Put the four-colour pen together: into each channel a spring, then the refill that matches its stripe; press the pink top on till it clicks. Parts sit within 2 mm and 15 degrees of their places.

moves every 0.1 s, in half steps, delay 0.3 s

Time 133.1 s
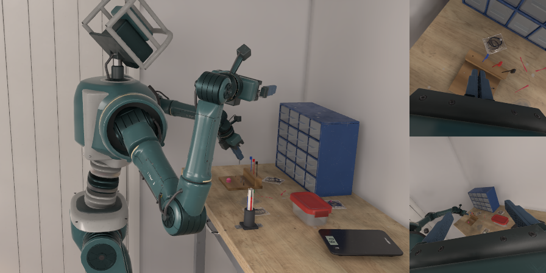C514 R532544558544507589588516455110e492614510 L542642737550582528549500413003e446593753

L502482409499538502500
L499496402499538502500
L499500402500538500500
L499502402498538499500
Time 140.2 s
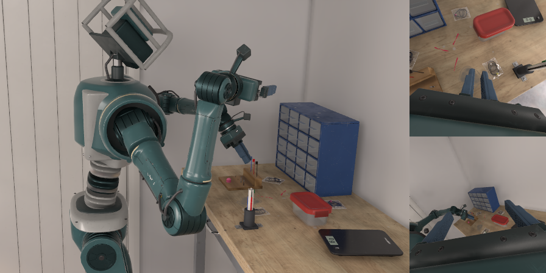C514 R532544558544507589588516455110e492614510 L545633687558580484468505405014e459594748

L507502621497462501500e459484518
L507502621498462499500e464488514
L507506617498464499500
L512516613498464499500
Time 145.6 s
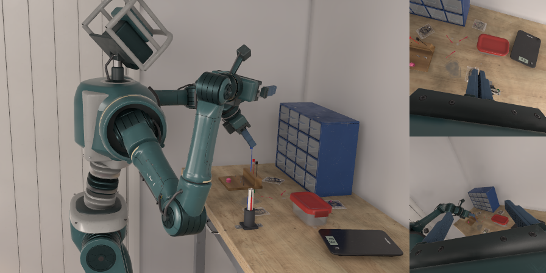C514 R532544558544507589588516455110e492614510 L544610650558580514524500403003e496579711

L495512448
L497510476
hold
hold
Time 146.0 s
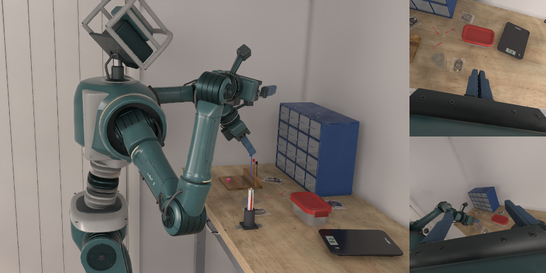C514 R532544558544507589588516455110e492614510 L542611630557581514523500403003e501575696

hold
L499502502500498500500
L499504504498496499500
L499508504
L501510503
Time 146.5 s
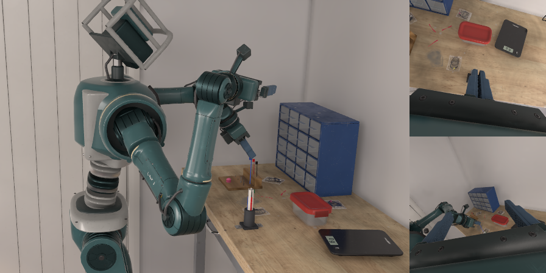C514 R532544558544507589588516455110e492614510 L542612628558581514523500403003e501575695

L500512500
L500512500
L498510499
L500510500
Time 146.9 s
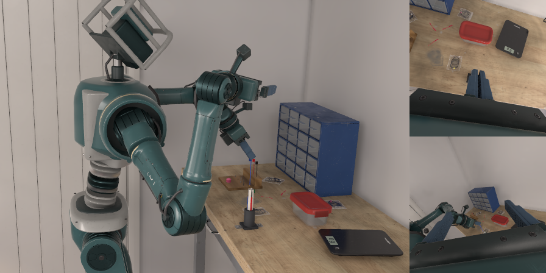C514 R532544558544507589588516455110e492614510 L542614629558581514525499403003e501576696

L500512500
L500512500
L500510500
L500506500
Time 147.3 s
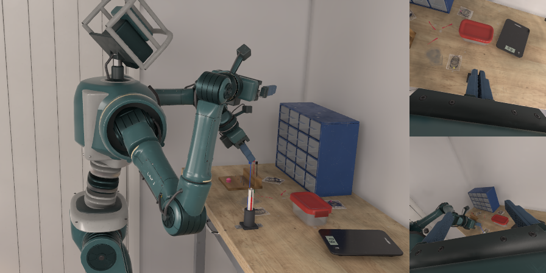C514 R532544558544507589588516455110e492614510 L542616629558581514525499403003e501577696

hold
hold
hold
L500504500
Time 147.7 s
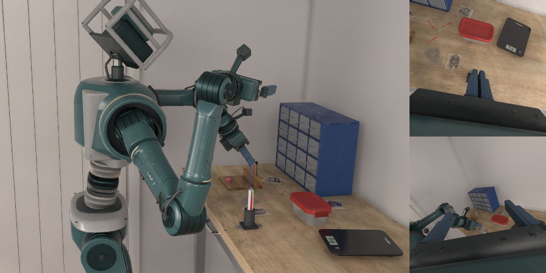C514 R532544558544507589588516455110e492614510 L542618629558581514525499403003e501578696

L500508500
L500510500
L500510500
hold
hold
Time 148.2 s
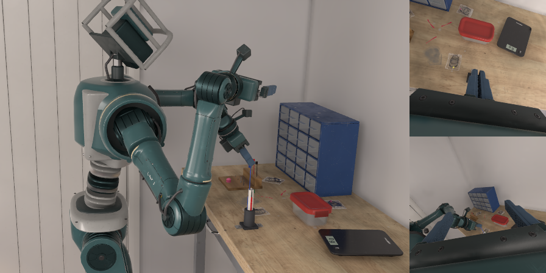C514 R532544558544507589588516455110e492614510 L542619629558581514525499403003e501579696

L500500500
hold
L500502500
L500518500
L500536500
L500552500501500498500
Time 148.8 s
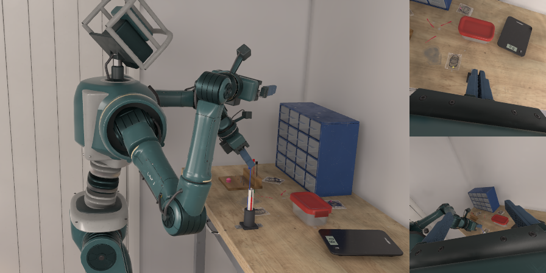C514 R532544558544507589588516455110e492614510 L542620629558581514525499403003e501579696

L500558500
L500550500
L498538499498500499500
L498524499
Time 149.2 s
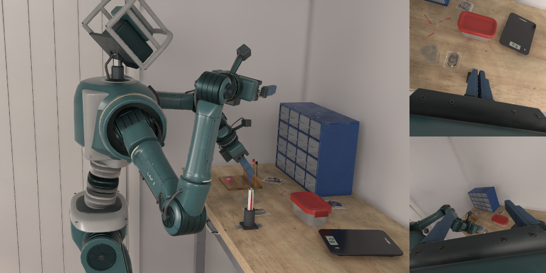C514 R532544558544507589588516455110e492614510 L542630629558580514525499403003e501584696

L500514500
hold
hold
hold
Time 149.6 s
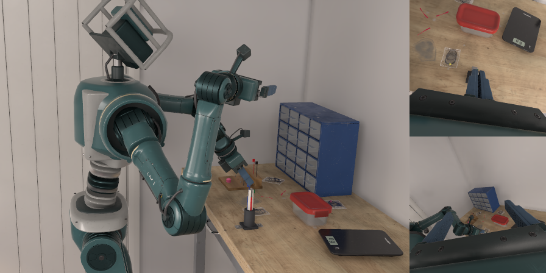C514 R532544558544507589588516455110e492614510 L542636629558580514525499403003e501587696

L499502502
L499504502500502500500
L500508500
L500510500502502501500
L500510500
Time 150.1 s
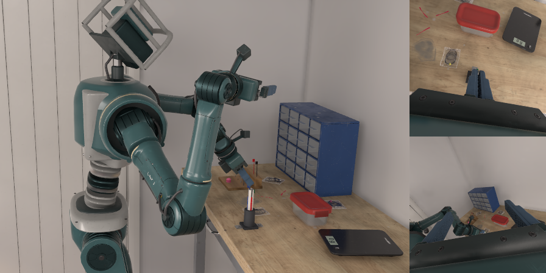C514 R532544558544507589588516455110e492614510 L541636629559580514525498403003e501588696

L500508500
L500506500
L500504500
hold
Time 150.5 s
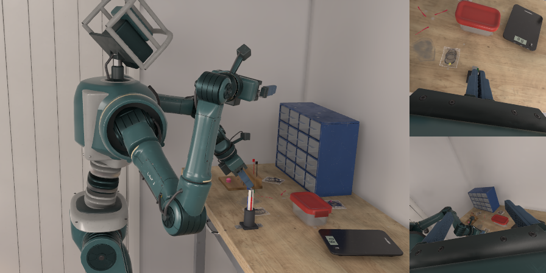C514 R532544558544507589588516455110e492614510 L542638629558580514524499403003e501588696

hold
L500500500500500500513
hold
hold
hold
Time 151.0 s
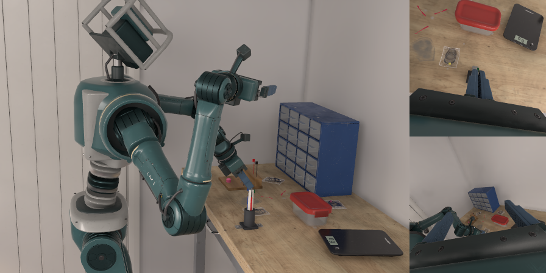C514 R532544558544507589588516455110e492614510 L542639629558580514524499403003e501589696

hold
hold
L500484510
L499470523500498500500
L496476551500494500500
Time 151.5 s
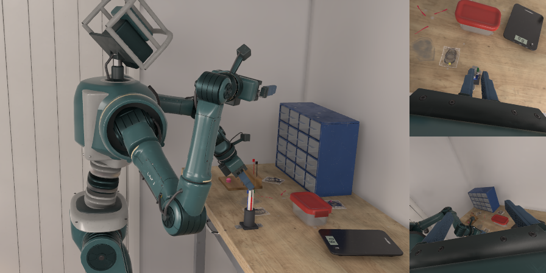C514 R532544558544507589588516455110e492614510 L542639629558580514524499403016e501589696

L492494575500492500500
L494504598500490500500
L492510606499490502500
L492512611499490502500
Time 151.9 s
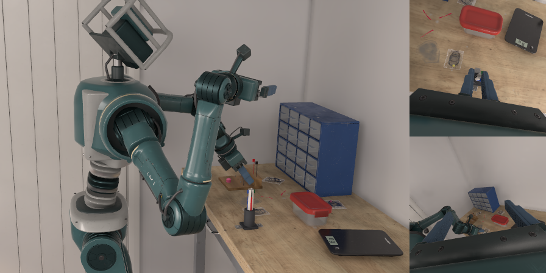C514 R532544558544507589588516455110e492614510 L541635636558580515526499404016e499587704

L491512612501488503500e449496584
L492510614502488501500e444490581
L493510612502488501500
L491510612501488503500
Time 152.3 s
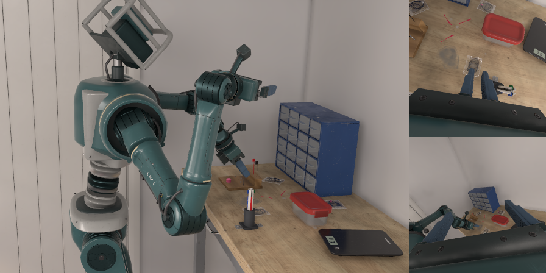C514 R532544558544507589588516455110e492614510 L540636659556580519533499406016e489587723

L491512612499488502500
L491510612499488502500
L492512611501490503500e425494556
L492512611502490501500e429488546
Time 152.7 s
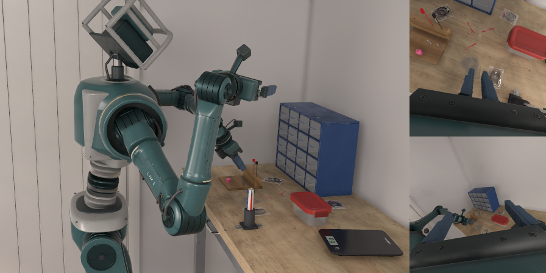C514 R532544558544507589588516455110e492614510 L538638682553581524541500409016e475586739

L492514611500488500500
L496522609499488502500
L503538602499488502500
L515560583502488501500
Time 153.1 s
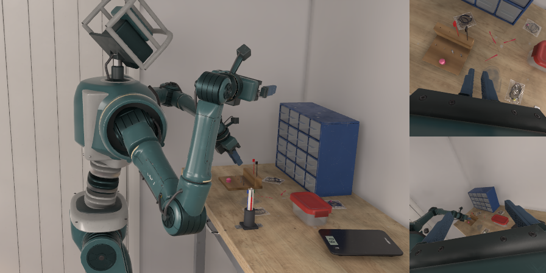C514 R532545558544507589588516455110e492614510 L537641705551581528548500412016e460585749

L521574561502490501500
L522566535500494500500
L518548517e516512491
L509524504
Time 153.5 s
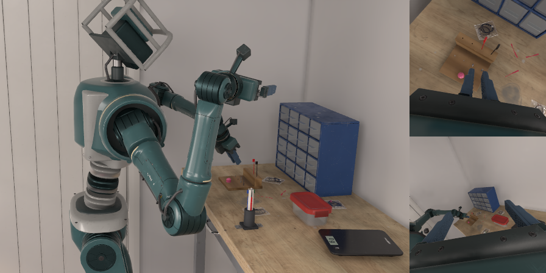C514 R531544558544507589588516455110e492614510 L538650725548582532555500417016e454588751

hold
hold
L500500500
L502502501
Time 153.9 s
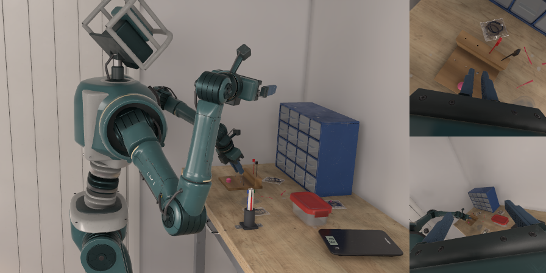C514 R532544558544507589588516455110e492614510 L541659728547582532557500418016e456590750

L505510503
L509518504
L511522505502500501500
L508520506
L507514505
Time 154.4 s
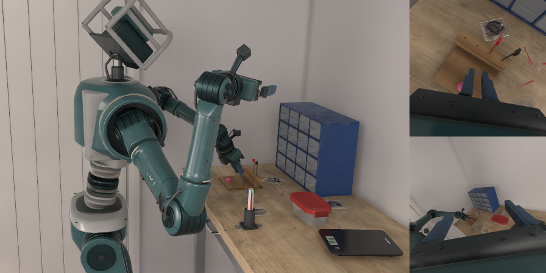C514 R532544558544507589588516455110e492614510 L542660729547582532557500418016e457591749

hold
hold
hold
L500500500500500500484
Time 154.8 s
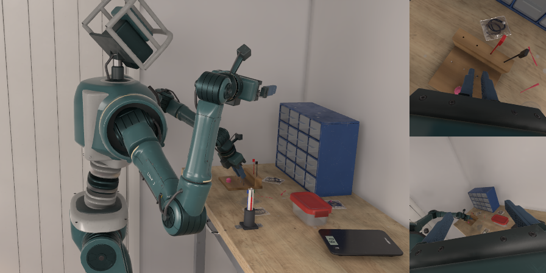C514 R532544558544507589588516455110e492614510 L544664730547582533557501418016e459592749

hold
hold
hold
hold
hold
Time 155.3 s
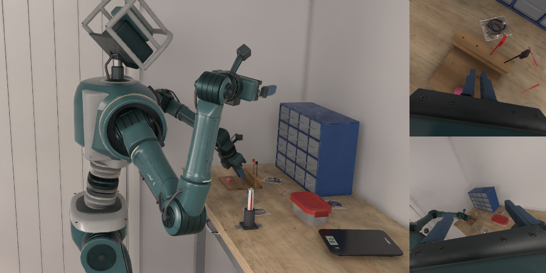C514 R532544558544507589588516455110e492614510 L544664730547582533557501418004e459592749

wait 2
L500476500
L500448500
L503418499499504502500
L501404498499508502500
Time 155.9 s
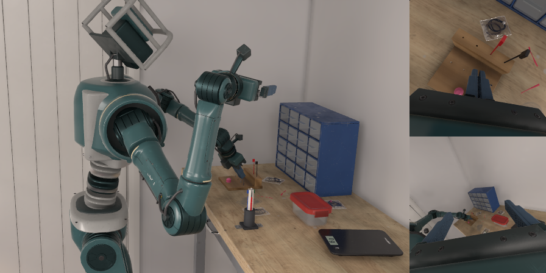C514 R532544558544507589588516455110e492614510 L544663730547582533557501418003e458592749

L502404494500520500500e475456515
L502412482500532500500
L501424464499538502500
L500436447499538502500
